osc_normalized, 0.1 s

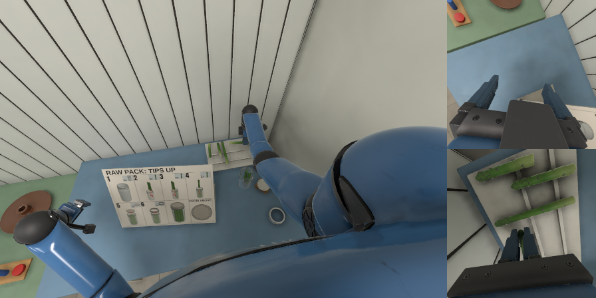R 622 -405 51, 0 0 -100, -93 35 0, 13. L 472 390 188, 45 20 -87, 64 -75 16, 94. Base. Camera 98 -31 830, 54 -24 -80, -41 -91 0

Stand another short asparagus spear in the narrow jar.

[-0.037, 0.040, 0.067, -0.046, 0.010, 0.053, 0.80, 0.000, 0.000, 0.000, 0.000, 0.000, 0.000, -1.00, 0.000, 0.000, 0.000]
